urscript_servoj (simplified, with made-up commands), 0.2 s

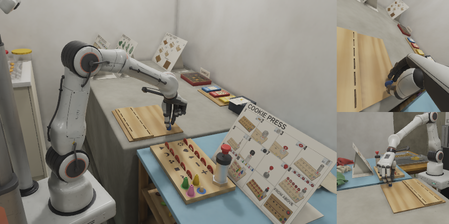R joints -3 7 111 22 38 -59, 626 111 870, -1 0 -100, 86 51 -1, 21, tips 21 45 177, 34 88 178, 9 87 178, -14 57 93, -31 55 84. Torso joints 356. Base. Camera -196 -792 1520, 60 67 -44, 76 -65 6
servoj([-0.0523, 0.1290, 1.9336, 0.3758, 0.6580, -1.0368])
rq_move(215)
set_thumb([0.021, 0.045, 0.177])
set_index([0.034, 0.088, 0.178])
set_middle([0.009, 0.087, 0.178])
set_ring([-0.014, 0.057, 0.093])
set_little([-0.031, 0.055, 0.084])
set_torso([0.356])
set_base([0.000, 0.000, 0.0000])

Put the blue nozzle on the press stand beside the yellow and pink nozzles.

servoj([-0.0490, 0.1478, 1.9539, 0.4281, 0.6204, -1.0742])
rq_move(233)
set_thumb([0.021, 0.051, 0.177])
set_index([0.034, 0.081, 0.178])
set_middle([0.009, 0.081, 0.178])
set_little([-0.030, 0.056, 0.084])
set_base([0.000, 0.000, -0.0001])
